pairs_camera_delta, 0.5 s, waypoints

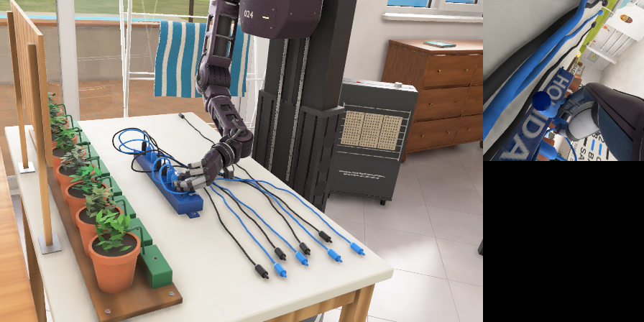R -146 50 1075, -96 26 -14, 24 41 -88, 8, tips 8 29 104, 19 49 106, 5 50 106, -8 36 47, -18 35 43. Base. Camera 536, 9 -91 -40

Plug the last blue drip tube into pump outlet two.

position x=-3 y=-1 z=+0 rotation rx=+0.8 ry=+0.4 rz=-1.3 grip=+10 thumb thumb_x=+5 thumb_y=-6 thumb_z=+0 index index_x=+1 index_y=+6 index_z=+0 middle middle_x=+0 middle_y=+5 middle_z=-1 ring ring_x=+0 ring_y=-2 ring_z=+7 little little_x=+0 little_y=-2 little_z=+7 | base forward=+0 left=+0 turn_left=+0.0
